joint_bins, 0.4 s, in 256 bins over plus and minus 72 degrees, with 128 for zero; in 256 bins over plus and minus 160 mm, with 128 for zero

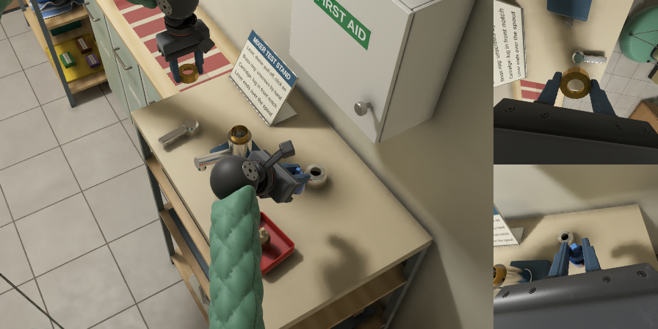R joints 83 29 -82 109 -139 65 61, 846 81 166, 72 36 -60, 44 -90 0, 23. L joints 109 69 -98 116 100 -95 155, 662 397 205, 0 0 -100, -95 -30 0, 48. Torso joints 607. Base. Camera 605 -571 1090, 12 60 -79, 98 -21 -1

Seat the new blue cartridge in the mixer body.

133 109 128 126 122 160 154 1 128 128 128 128 128 128 128 88 128 128 128 128
